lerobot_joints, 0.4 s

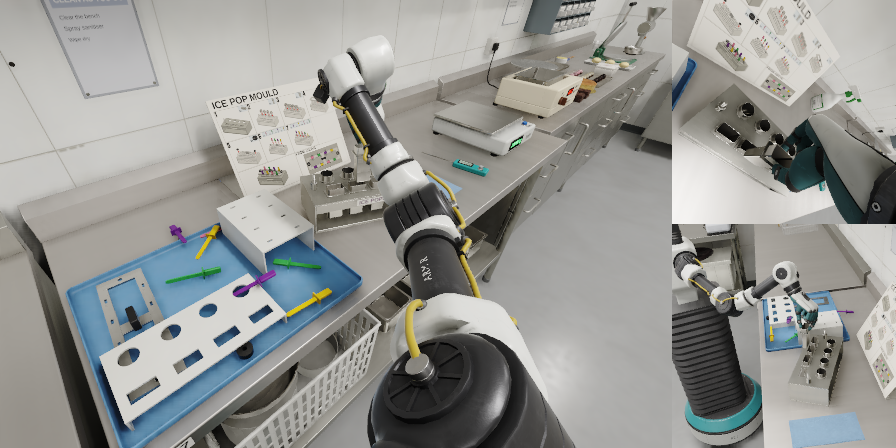R joints 48 63 68 28 -96 3, 386 -734 1125, -26 -12 -96, 77 -62 -13, 10, tips 15 30 123, 15 64 125, 6 45 62, -10 43 56, -22 42 51. Torso joints 357. Base. Head -57 38. Camera 53 -80 1470, 41 -66 -63, -84 -54 2
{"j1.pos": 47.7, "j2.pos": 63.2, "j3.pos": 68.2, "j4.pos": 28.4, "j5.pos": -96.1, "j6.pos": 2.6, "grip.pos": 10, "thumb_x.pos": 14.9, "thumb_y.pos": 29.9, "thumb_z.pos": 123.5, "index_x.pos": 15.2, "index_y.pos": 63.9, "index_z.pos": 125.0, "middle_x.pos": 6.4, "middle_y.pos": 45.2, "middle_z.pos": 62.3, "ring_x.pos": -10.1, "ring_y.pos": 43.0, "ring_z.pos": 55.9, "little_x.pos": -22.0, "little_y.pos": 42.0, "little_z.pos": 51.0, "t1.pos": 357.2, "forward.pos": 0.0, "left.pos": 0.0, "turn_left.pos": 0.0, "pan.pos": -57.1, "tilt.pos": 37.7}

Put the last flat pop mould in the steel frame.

{"j1.pos": 59.0, "j2.pos": 65.5, "j3.pos": 48.4, "j4.pos": 24.7, "j5.pos": -86.8, "j6.pos": -13.1, "grip.pos": 0, "thumb_x.pos": 16.3, "thumb_y.pos": 39.3, "thumb_z.pos": 121.0, "index_x.pos": 16.6, "index_y.pos": 53.8, "index_z.pos": 122.2, "middle_x.pos": 6.4, "middle_y.pos": 44.4, "middle_z.pos": 63.1, "ring_x.pos": -10.4, "ring_y.pos": 42.4, "ring_z.pos": 56.0, "little_x.pos": -21.4, "little_y.pos": 41.5, "little_z.pos": 51.1, "t1.pos": 357.2, "forward.pos": 0.0, "left.pos": 0.0, "turn_left.pos": 0.0, "pan.pos": -57.1, "tilt.pos": 37.7}
